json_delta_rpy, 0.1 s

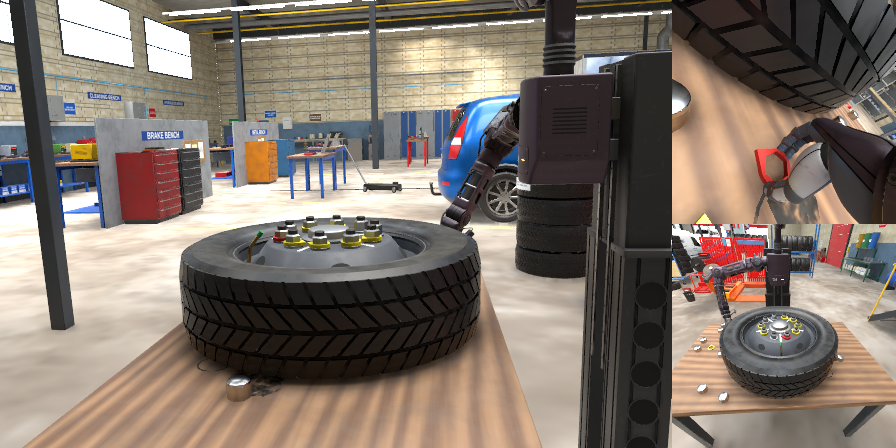R 313 -395 12, 0 0 -100, 89 46 0, 37, tips 13 14 105, 19 64 106, 5 63 105, -8 34 52, -17 33 47. Base. Camera 328 1260 463, 17 -97 -17, -99 -16 -3

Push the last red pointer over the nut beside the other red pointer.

{"arm": {"position": {"x": 0.4, "y": 0.0, "z": 4.9}, "grip": 0.28, "ring": {"ring_x": 0.1, "ring_y": 0.0, "ring_z": -1.5}, "little": {"little_x": -0.4, "little_y": 0.3, "little_z": -2.2}}}
